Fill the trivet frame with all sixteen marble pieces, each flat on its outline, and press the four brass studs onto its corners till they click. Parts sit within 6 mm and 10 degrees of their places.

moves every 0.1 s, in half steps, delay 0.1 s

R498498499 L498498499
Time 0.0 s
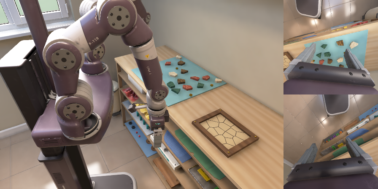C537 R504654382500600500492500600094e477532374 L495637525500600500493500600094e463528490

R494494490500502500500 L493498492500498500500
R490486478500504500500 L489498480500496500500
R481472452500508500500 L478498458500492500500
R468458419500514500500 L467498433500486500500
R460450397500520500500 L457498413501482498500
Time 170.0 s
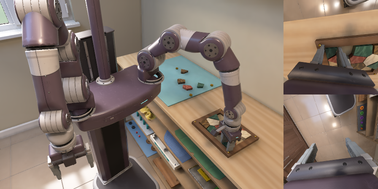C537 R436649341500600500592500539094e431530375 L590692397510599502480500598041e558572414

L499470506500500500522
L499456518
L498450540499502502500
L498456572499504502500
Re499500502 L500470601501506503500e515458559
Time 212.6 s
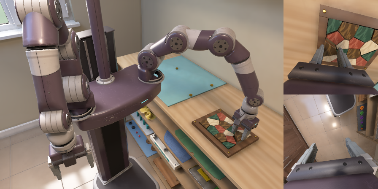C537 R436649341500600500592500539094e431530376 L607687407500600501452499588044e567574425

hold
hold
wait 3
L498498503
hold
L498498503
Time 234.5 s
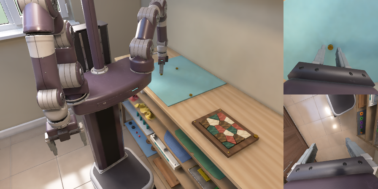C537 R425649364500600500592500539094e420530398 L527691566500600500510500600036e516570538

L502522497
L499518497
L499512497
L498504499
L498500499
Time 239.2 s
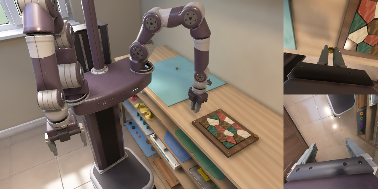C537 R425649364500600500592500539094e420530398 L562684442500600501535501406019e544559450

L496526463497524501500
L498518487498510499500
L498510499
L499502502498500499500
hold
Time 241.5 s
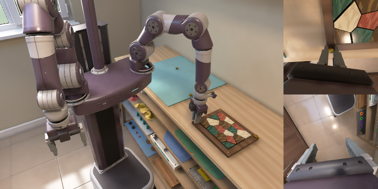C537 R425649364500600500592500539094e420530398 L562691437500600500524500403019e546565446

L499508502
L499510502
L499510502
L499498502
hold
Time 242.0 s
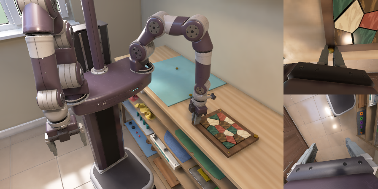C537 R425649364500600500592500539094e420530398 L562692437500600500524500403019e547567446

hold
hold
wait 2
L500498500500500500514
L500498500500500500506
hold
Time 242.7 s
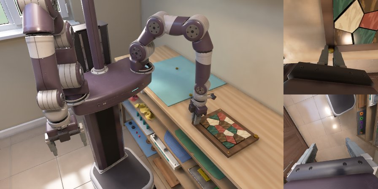C537 R425649364500600500592500539094e420530398 L562692437500600500524500403032e547567446

L499498502
hold
L499490502
L499480502500500500511
L499466511500494500500
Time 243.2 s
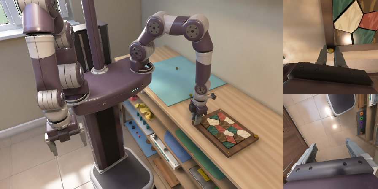C537 R425649364500600500592500539094e420530398 L562691437500600500524500403025e546565446

L497452526500484500500
L496452555500462500500
L498462589500436500500
L499476615500418500500
L498492628500410500500
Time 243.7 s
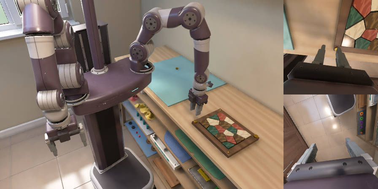C537 R425649364500600500592500539094e420530398 L562680455501600500563499422036e544555461

L498500632502408501500
L495500633502406501500
L496498631502406501500
L496498631502406501500
L498500632502406501500
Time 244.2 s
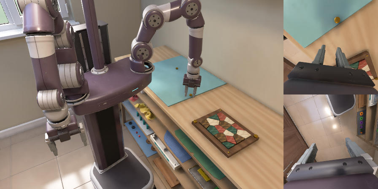C537 R425649364501600500592500539094e420530398 L561680490500600499600500498036e544554487

L498500632502406501500
L498498632503406502500
L496498631503406502500
L496498631503406502500
L498498632504406500500
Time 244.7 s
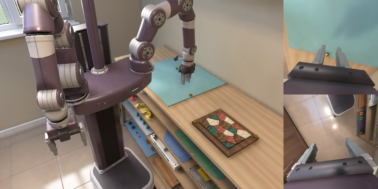C537 R425649364501600500592500539094e420530398 L561680522500600499572501570036e539557510

L497498630503406499500
L497498630502406501500
L499498631502406501500
L497500630502406501500
L497508630502406501500
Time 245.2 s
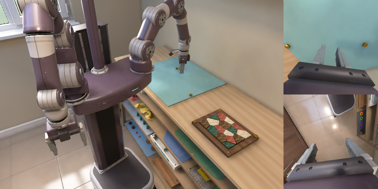C537 R425649364501600500592500539094e420530398 L560680556500600499493501600036e534566528

L498516628503408502500
L498526612504418500500
L499532587503436499500
L500530557503458499500
L500522525503480499500
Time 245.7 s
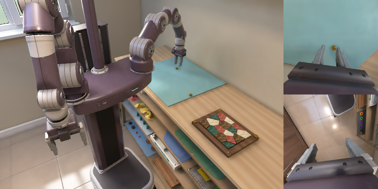C537 R425649364501600500592500539094e420530398 L560686585500600499429501570036e532584541

L500514504
hold
hold
hold
hold
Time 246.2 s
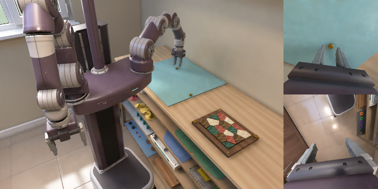C537 R425649364500600500592500539094e420530398 L560689587500600500425500566036e532586541

hold
hold
L500498496
hold
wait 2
L499506497
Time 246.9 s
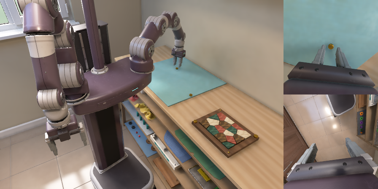C537 R425649364500600500592500539094e420530398 L560689587500600500425500566036e532586541

L500516496
L500522496
L499522497
L498518499
L498510499
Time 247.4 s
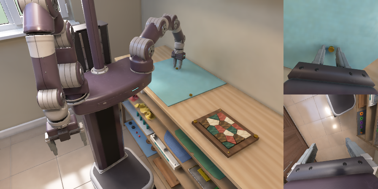C537 R425649364500600500592500539094e420530398 L560695587500600500425500566036e532590542

L499504497
hold
hold
L499498497500500500479
hold
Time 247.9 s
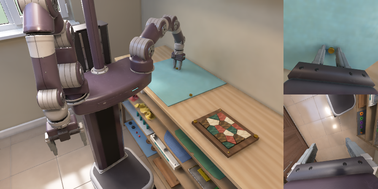C537 R425649364500600500592500539094e420530398 L560695586500600500425500566028e532591542

hold
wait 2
L498498499500500500494
hold
L501494498
L501490498
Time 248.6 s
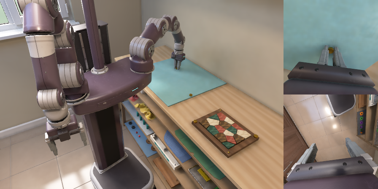C537 R425649364500600500592500539094e420530398 L560695587500600500425500566019e532591542

L499480497
L498472496
L498470499
L499474497
L499482497
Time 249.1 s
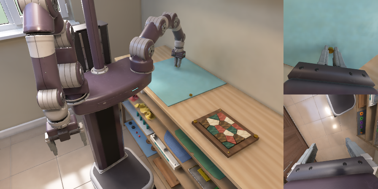C537 R425649364500600500592500539094e420530398 L560689587500600500425500566019e532586541

L499492497
hold
hold
L503488486500498500500
L510478467500494500500
L520470433500490500500
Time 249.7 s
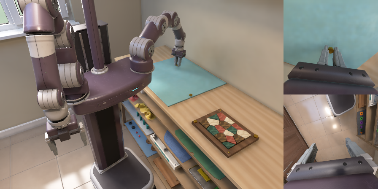C537 R425649364500600500592500539094e420530398 L560687585500600500424500566019e533582539

L529466404500486500500
L538468386500482500500
L540476378500480500500
L539488375497480501500
L539496375497482501500
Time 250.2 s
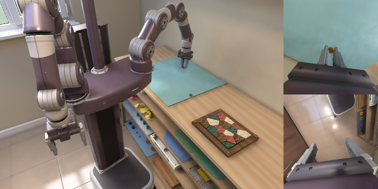C537 R425649364500600500592500539094e420530398 L570680558500600501415499553019e540567523

L538498377498482499500
L538498377498482499500
L539500375498480499500
L540498378498480499500
L538498377497480498500
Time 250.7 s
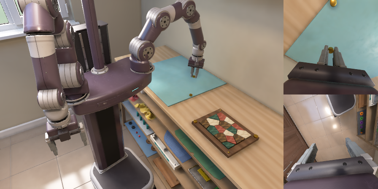C537 R425649364500600500592500539094e420530398 L581680525500600501407499537019e549563504

L538498377497482498500
L539500375497482501500
L541500376497480501500
L540500378498480499500
L540500378498482499500
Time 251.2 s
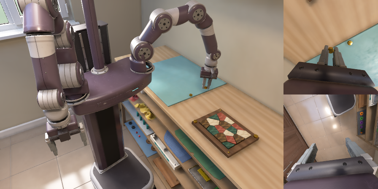C537 R425649364500600500592500539094e420530398 L594680489499600501402499518019e556564484

L538510377498482499500
L537520383497482498500
L532528403497484498500
L523530428498488499500
L514526460
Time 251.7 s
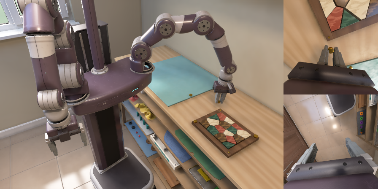C537 R425649364500600500592500539094e420530398 L602685463499600501400499504019e561573467

L504520484499498497500
hold
hold
L497498501
hold
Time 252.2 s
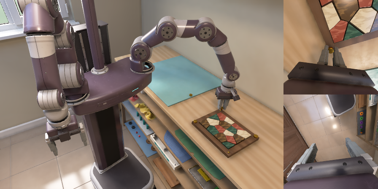C537 R425649364500600500592500539094e420530398 L604689460500600500400500502019e562575466

hold
hold
L498498503
L497498505
L496498502
hold
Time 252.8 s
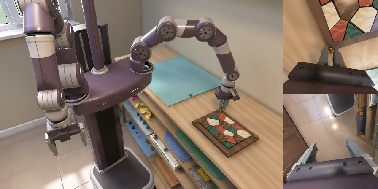C537 R425649364500600500592500539094e420530398 L604689460500600500400500502019e562575466

hold
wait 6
L497500501500500500490
L496504500
L497506498
L498508499
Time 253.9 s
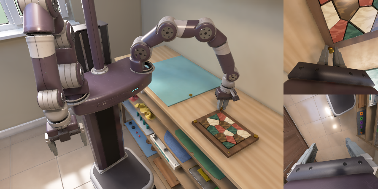C537 R425649364500600500592500539094e420530398 L603690460500600501400500502019e562576466

L497508501
L497508501
L499508502
L499508502
L499512502
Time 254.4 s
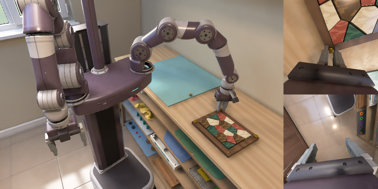C537 R425649364500600500592500539094e420530398 L603692459500600500400500502019e563578465

L499516502
L501500503
L499500502
hold
hold
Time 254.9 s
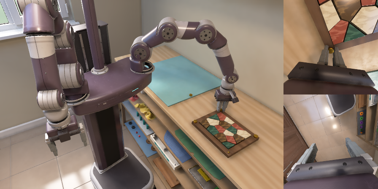C537 R425649364500600500592500539094e420530398 L603692459500600500400500502019e563578465

hold
hold
L499500502500500500515
L499500502500500500506
hold
hold
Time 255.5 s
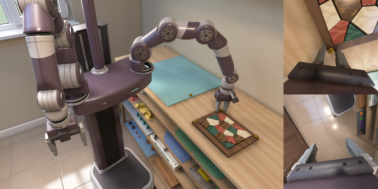C537 R425649364500600500592500539094e420530398 L603693460500600500400500502025e563578466

L497494501
L497486501
L496474502500502500511
L489460512500508500500
L477450524500516500500
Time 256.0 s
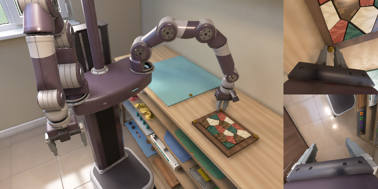C537 R425649364500600500592500539094e420530398 L603689460500600500400500504036e561573466

L455454550500534500500
L435464578500552500500
L420480595499564502500
L415496604501568503500
L414510603502568501500
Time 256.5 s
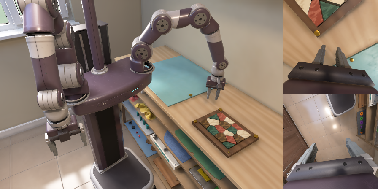C537 R425649364500600500592500539094e420530398 L588680478501600499411501545036e553561479

L416520599502568501500
L429528584502558501500
L444532565502544501500
L467528538502526501500
L487520515502510501500
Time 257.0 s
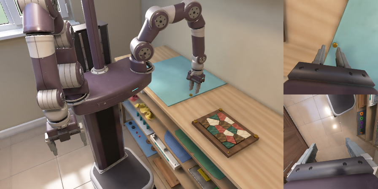C537 R425649364500600500592500539094e420530398 L570687500501600499444501583036e549563494

L495510504
L497504501502500501500
hold
hold
hold
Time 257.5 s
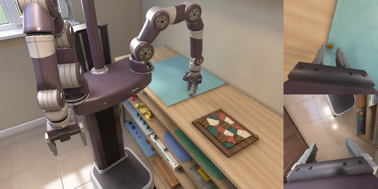C537 R425649364500600500592500539094e420530398 L569689501500600500446500584036e550564494

L499506497
L499514497
L499520497
L498524499
L498518499
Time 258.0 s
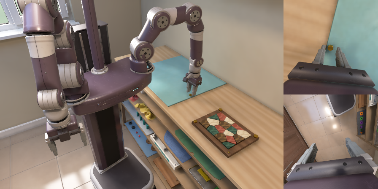C537 R425649364500600500592500539094e420530398 L569693500500600500446500584036e552568495

L498512499
hold
L498500499
L498500499500500500479
hold
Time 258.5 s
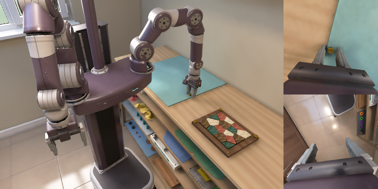C537 R425649364500600500592500539094e420530398 L569695500500600500446500584036e553569495

hold
hold
hold
hold
hold
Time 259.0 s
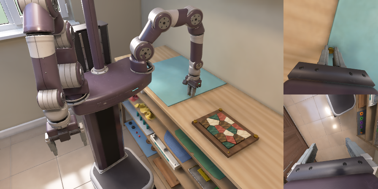C537 R425649364500600500592500539094e420530398 L569695500500600500446500584019e553570495

hold
L499498502500500500494
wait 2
L498494499
L498490499
L498480499
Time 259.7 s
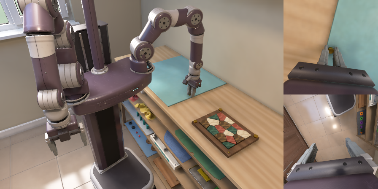C537 R425649364500600500592500539094e420530398 L569695500500600500446500584019e552569495

L498472499
L498472499
L498476499
L498484499
L500492500
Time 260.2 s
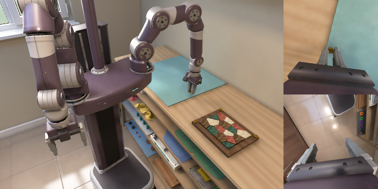C537 R425649364500600500592500539094e420530398 L569689500500600500446500584019e550564494

hold
hold
L497498501
hold
L499496497500502500500
L501490487500508500500
